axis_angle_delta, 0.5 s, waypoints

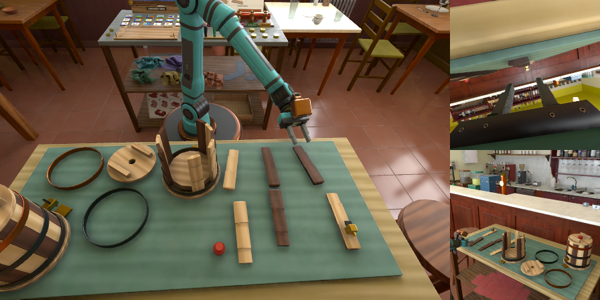R 372 605 66, 83 50 -24, -52 86 0, 46. Base. Camera 1002 485 661, -62 -18 -76, -32 95 3

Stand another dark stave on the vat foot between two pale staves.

position: 0.1 0.0 -4.0; rotation: -0.22 0.92 0.32 0.1
base: 0.0 0.0 0.0
